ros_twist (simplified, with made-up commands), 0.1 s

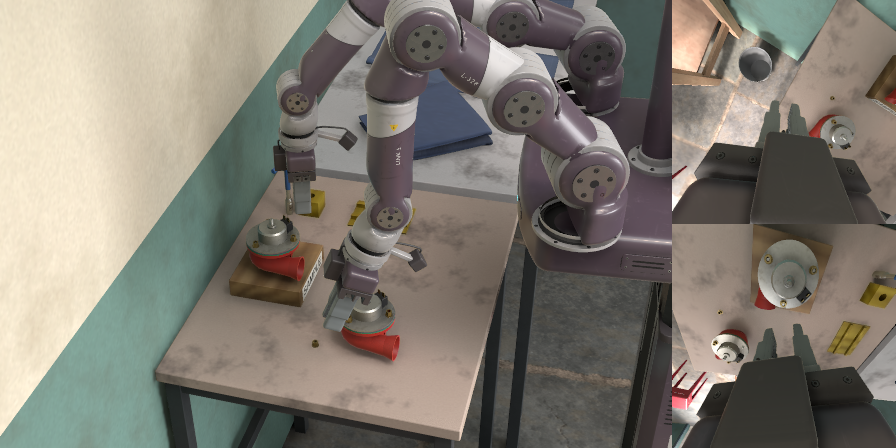R 542 -45 185, 0 1 -100, 30 -95 -1, 27. L 415 279 205, 36 10 -93, 25 -97 -1, 15. Base. Camera 137 1464 1269, 18 -79 -59, -98 -20 -3

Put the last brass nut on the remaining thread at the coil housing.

right_twist: {linear: {x: -0.007, y: 0.017, z: 0.004}, angular: {x: 0.00, y: 0.00, z: 0.00}}
right_gripper: {position: 0.027}
left_twist: {linear: {x: -0.007, y: 0.018, z: -0.002}, angular: {x: -0.04, y: -0.02, z: 0.00}}
left_gripper: {position: 0.015}
cmd_vel: {linear: {x: -0.115, y: 0.113}, angular: {z: 0.50}}
